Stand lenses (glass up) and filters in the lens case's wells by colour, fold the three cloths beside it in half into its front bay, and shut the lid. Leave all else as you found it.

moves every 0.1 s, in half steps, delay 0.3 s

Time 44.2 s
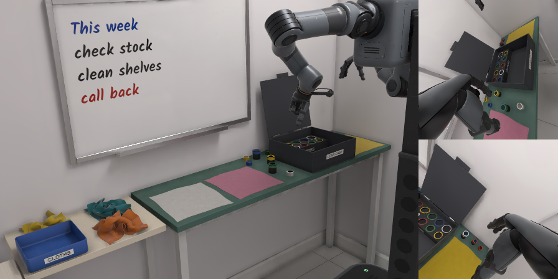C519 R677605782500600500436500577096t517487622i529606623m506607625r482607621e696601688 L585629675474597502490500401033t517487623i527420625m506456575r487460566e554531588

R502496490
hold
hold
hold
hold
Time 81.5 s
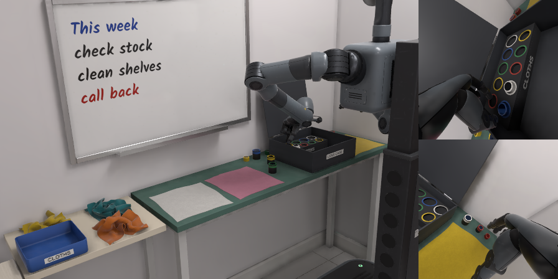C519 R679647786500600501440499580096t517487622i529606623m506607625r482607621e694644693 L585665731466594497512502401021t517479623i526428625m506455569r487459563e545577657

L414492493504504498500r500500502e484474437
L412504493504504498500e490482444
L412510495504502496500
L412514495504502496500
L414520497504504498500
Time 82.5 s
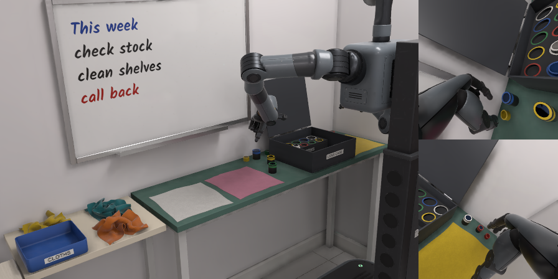C519 R679647786500600501440499580096t517487622i529606623m506607625r482607621e694644693 L545667730469595505507507400021t517479623i526428625m506457575r487460567e540570634

L486540511
L490528508
L496516502
hold
hold
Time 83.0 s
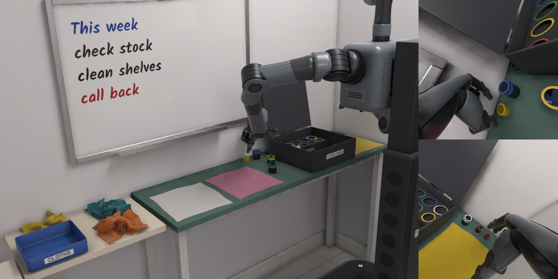C519 R679647786500600501440499580096t517487622i529606623m506607625r482607621e695643692 L538681733470595505506507400021t517479623i526428625m506457575r487460567e541580639

hold
L500502502t500503500i500497500
L498506504
L496508506
L494508506
L494508506500500498500
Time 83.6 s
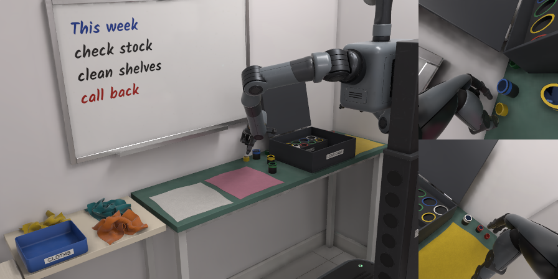C519 R679647786500600501440499580096t517487622i529606623m506607625r482607621e695643692 L538682734469595505506508400024t517481623i526426625m506457575r487460567e542581639

L496508506
L496508504
L498510502
L500512502
L500512502
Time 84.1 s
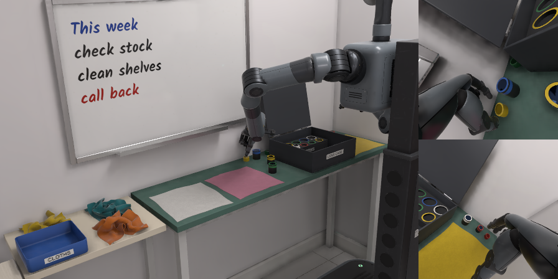C519 R679647786500600501440499580096t517487622i529606623m506607625r482607621e695643692 L536684735470595505506508400025t517482623i526426625m506457575r487460567e542583640

L498510502
L498510502
L500512500
L502512500
L500510500
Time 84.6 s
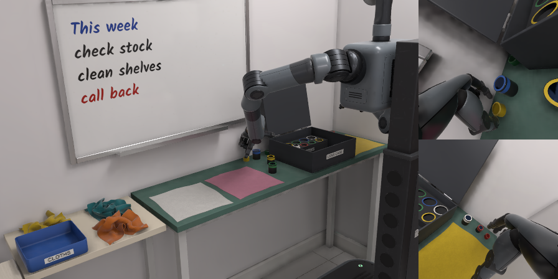C519 R679647786500600501440499580096t517487622i529606623m506607625r482607621e695643692 L536688736470595505506508400025t517482623i526426625m506457575r487460567e543586641

L498510500500498500500
L500512500
L502510500
L500506500
hold
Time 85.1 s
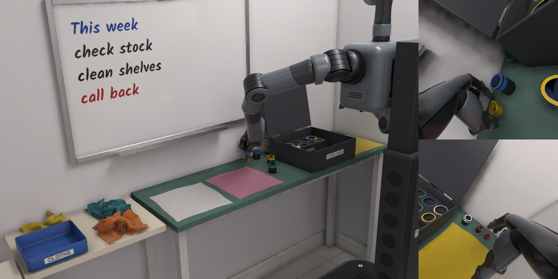C519 R679647786500600501440499580096t517487622i529606623m506607625r482607621e695643692 L536690736470595505507507401025t517482623i526426625m506457575r487460567e544589642

L500500500
hold
Lt500498500i500502500
Lt500495500i500505500
Li500505500
Lt500496500i500505500
Lt500497500i500506500
Lt500497500i500505500
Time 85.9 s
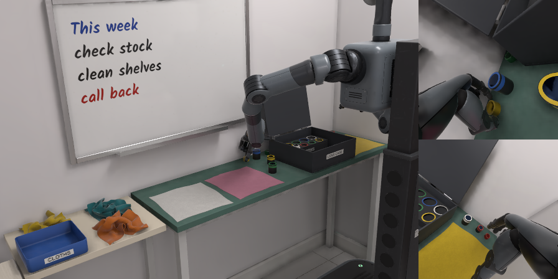C519 R679647786500600501440499580096t517487622i529606623m506607625r482607621e695643692 L536691736470595505507507401021t517479623i526429625m506457575r487460567e544589642

Lt500497500i500506500
Lt500498500i500503499
Lt500494499i499507498m500500498r500500498
Lt501489497i499511496m500500497r500500497
hold
